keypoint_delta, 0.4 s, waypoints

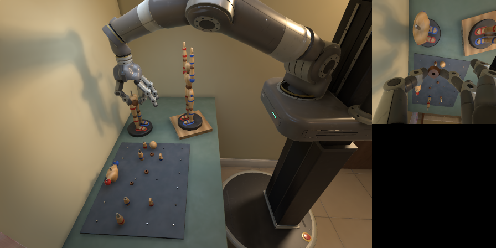R -246 442 720, 1 100 0, 100 -1 3, 27, tips 0 -27 175, 30 94 176, 0 23 177, -30 95 177. Base. Camera 692, -2 63 78, 100 4 0

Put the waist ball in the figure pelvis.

R467465584513499500484499499t500509497i500500500m500488496r500500500 B500500500
